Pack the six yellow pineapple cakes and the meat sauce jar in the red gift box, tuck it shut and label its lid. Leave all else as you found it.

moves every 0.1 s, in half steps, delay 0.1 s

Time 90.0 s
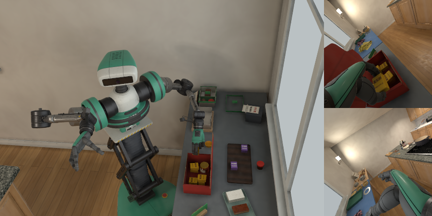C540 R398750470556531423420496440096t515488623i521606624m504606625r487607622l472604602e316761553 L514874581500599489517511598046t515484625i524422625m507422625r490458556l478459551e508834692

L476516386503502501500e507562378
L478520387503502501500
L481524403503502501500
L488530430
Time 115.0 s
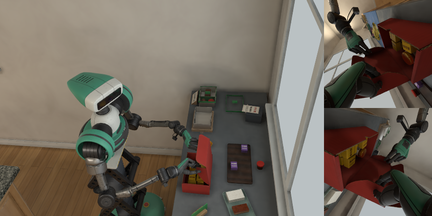C540 R515860532595526481519500598000t518544621i524556625m507554624r490543556l478542551e387865501 L525860580595526482519500598000t518454621i523442625m505444624r490457556l478458551e414866652

R500502494 L502500506
L502500506
hold
hold
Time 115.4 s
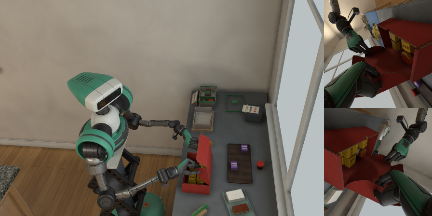C540 R515860532595526482519500598000t518544621i524556625m507554624r490543556l478542551e387865501 L525860581595526481519500598000t518454621i523442625m505443624r490457556l478458551e414865653

hold
R496506499498500494500 L496504501499500492500
R490512501496500487500 L490508503498500486500
R484516501495502485500 L485512505498500486500
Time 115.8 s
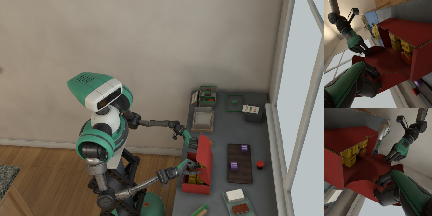C540 R515860532596523482519500598000t518544621i524556625m507554624r490543556l478542551e387864500 L525861581596523481519500598000t518454621i523442625m505443624r490457556l478458551e414865653

R481518500498502488500e470500497 L483514506498500488500t500484492m500510494e478498518
R479520500e471498495 L482516508e476498518
R477522501499500496500e474496490 L480520509499500496500e476496518
R477524499e474492485 L480522509499500496500e480494521
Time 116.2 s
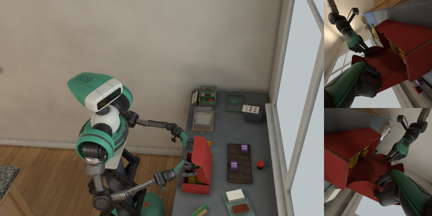C540 R510863532597515481520500598000t518543621i524556625m507554624r490543556l478542551e380864498 L521864583597515481520500598000t518454621i523442625m505443624r490457556l478458551e408865658

R477526499499500498500e476492485 L480524509
R479528499499500498500e479490480 L480524509499500498500
R480530498499500498500e481488479 L482526510499500498500i498512495m501509496
R482530497499500498500 L484526509499500498500
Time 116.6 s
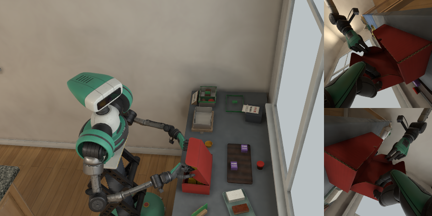C540 R506867532597513481519500598000t517543621i524556625m507554624r490543556l478542551e375862494 L517868584597513480520500598000t517455621i523442625m506444623r490457556l478458551e405863663

R484528497 L486524509
R491520497 L493518504500500500500
Lt501482491m499508496
Rt503519491m498491495
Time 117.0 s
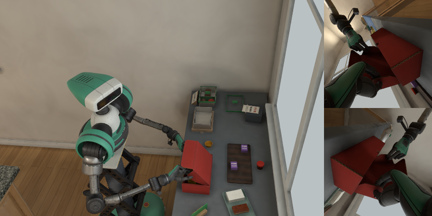C540 R504870532597512481519500598000t517543621i524556624m507554624r490543556l478542551e374860491 L515871585597512480520500598000t517456621i522443625m507444623r490457556l478458551e404861667

hold
hold
Lt500491496i500506498m499504499
Lt501500500i500501500m500501500
Lt500501500i500499500m500499500
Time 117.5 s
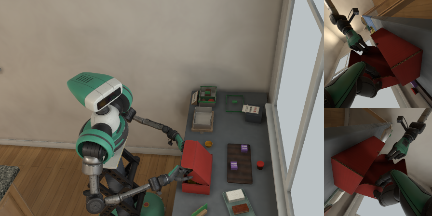C540 R504871532597512481519500598000t517543621i524556624m505554623r490543556l478542551e374860491 L515871586597512480520500598000t517456621i523443625m507443623r490457556l478458551e404861667

L502500499t500501500i499498500m500498500
Lt500501500i500497500m500497500
Lt500502500i500497500m500497500
Lt500512501i500491500m500491501r500502503l501502502
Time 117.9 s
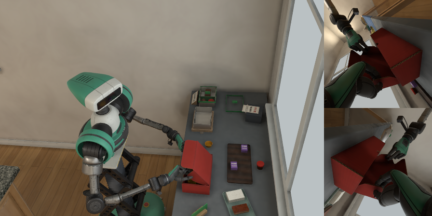C540 R504871532597512481519500598000t517543621i524556624m505554623r490543556l478542551e374860491 L515872586597512480520500598002t516459622i522441625m507441624r490457556l478458551e404861667

Lt499517501i501492500r500503504l501502503
Lt499518501m500493501r500502506l500502506
Rt504520490 Lt499508502i501497501
Lt499501501
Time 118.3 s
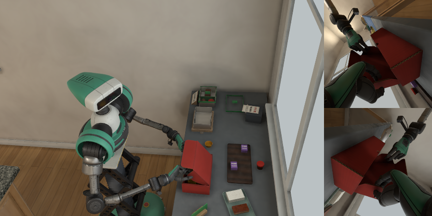C540 R504871532597512481519500598000t517543621i524556624m505554623r490543556l478542551e374860491 L515871585597512480520500598030t515477623i523432625m507432625r490460561l478461556e404861667

Li500499500r500500502l501500502
Lt500498500r500500502
Lr500500502l501500502
L490500507r500500502
L468500519l500500501
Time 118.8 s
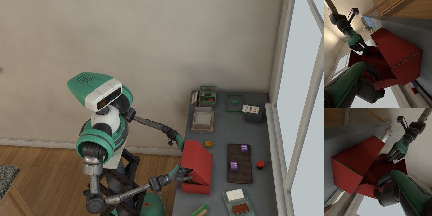C540 R504871532597512481519500598000t517543621i524556624m505554623r490543556l478542551e374860491 L515871585597512480520500598030t515476624i523431625m507431625r490460565l479461559e404861667

L455498542t500506500i500494500m499494500
L453496568t500508500i500493500m499492500e450460560
L461484588498498507500e448450565
L469466594493496517500t500503500e458438570
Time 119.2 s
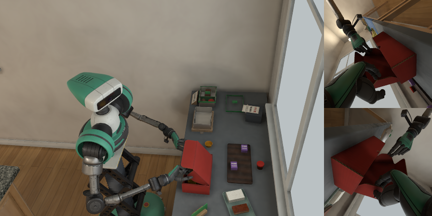C540 R504871532597512481519500598000t517543621i524556624m505554623r490543556l478542551e374860491 L507871593597512480520500598039t515480624i523426625m506426625r490460566l479461560e398856676

L479450578489494525500e492418587
L489448545489494525500e523412583
L495448518489494525500e524440553
L499448504488496527500e499494504
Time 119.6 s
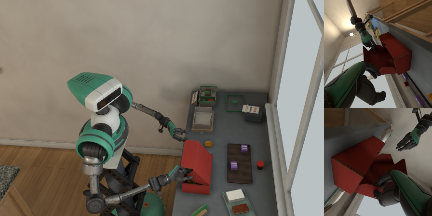C540 R504871532597512481519500598000t517543621i524556624m505554623r490543556l478542551e374860491 L502864609595525482516508598044t515483624i523424625m506423625r490460566l479461560e395841691

L500446500488494533500
L504444494490492539500
L510448493490490541500
L516454491490488541500
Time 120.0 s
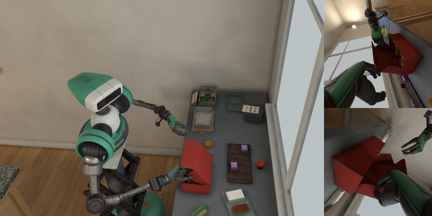C540 R504871532597512481519500598000t517543621i524556624m505554623r490543556l478542551e374860491 L502853609587547484508519598045t515483624i523424625m506423625r490460566l479461560e398845688

L517458486492488540500
L517460482492486540500
Ri497489495 L518462477493486538500
L517464474493482538500
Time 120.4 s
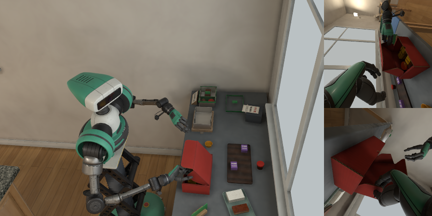C540 R504871532597512481519500598000t517543621i524556624m505554623r490543556l478542551e374860491 L505845606572569488493524597045t515483624i523424625m506423625r490460566l479461560e413848684

L515468470495480537500
L514468466495478535500e586504455
L512470460494476533500
Rt505521490 L511472456495472529500
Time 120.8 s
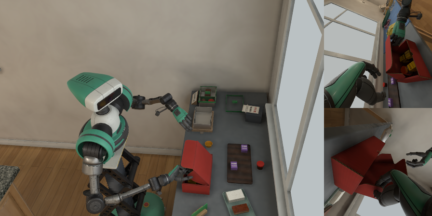C540 R504871532597512481519500598000t517543621i522556624m505554623r490543556l478542551e374860491 L507839600554584495473523593045t515483624i523424625m506423625r490460566l479461560e430849676

L510476453496470527500
L507478451495468525500
L505480450495466523500
L505484450494464521500
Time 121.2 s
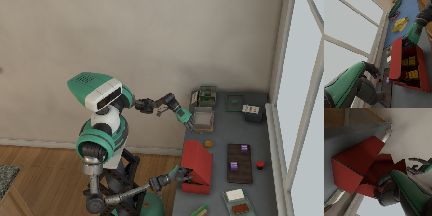C540 R504871532597512481519500598000t517543621i522556624m505554623r490543556l478542551e374860491 L508835593540592501453520586045t515483624i523424625m506423625r490460566l479461560e441848667

L505488450494464519500
L505492450492462515500
L503496451491462511500
L503502451490462509500
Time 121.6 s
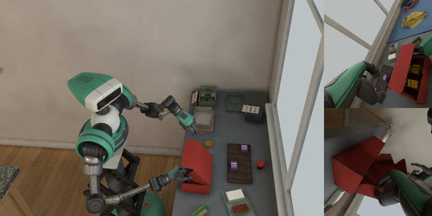C540 R504871532597512481519500598000t517543622i522556624m505554623r490543556l478542551e374860491 L508833582525597505428515567045t515483624i523424625m506423625r490460566l479461560e452846650

L500506449490462507500
L499508446488460508500
L501510443487460506500
L499514437485462505500e514492453
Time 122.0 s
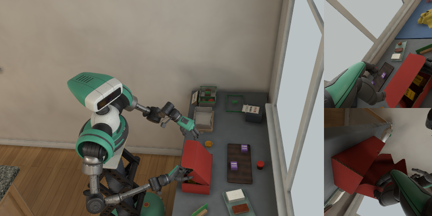C540 R504871532597512481519500598000t517543622i522556624m505554623r490543556l478542551e374860491 L508834571518598503411515544045t515483624i523424625m506423625r490460566l479461560e454847638

L497518432485464505500e521480466
L497526438486470502500e521478481
L499534452491482499500e513484496
L499534471497492497500e506492506
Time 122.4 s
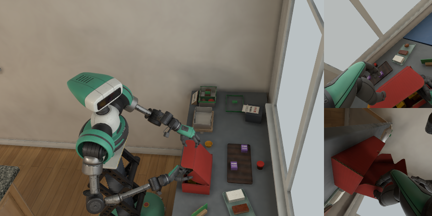C540 R504871532597512481519500598000t517543622i522556624m505554623r490543556l478542551e374860491 L507838558516599497404516521045t515483624i523424625m506423625r490460566l479461560e458843633

L500518487
hold
L500502500
hold
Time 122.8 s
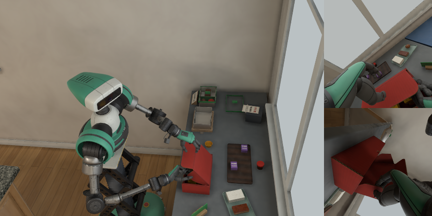C540 R504871532597512481519500598000t517543622i522556624m505554623r490543556l478542551e374860491 L507841555517598497403517519045t515483624i523424625m506423625r490460566l479461560e458843633

L500502500
L500512500
L500522500
L500530500
Rt504517492i499492497m500493497 L500530500
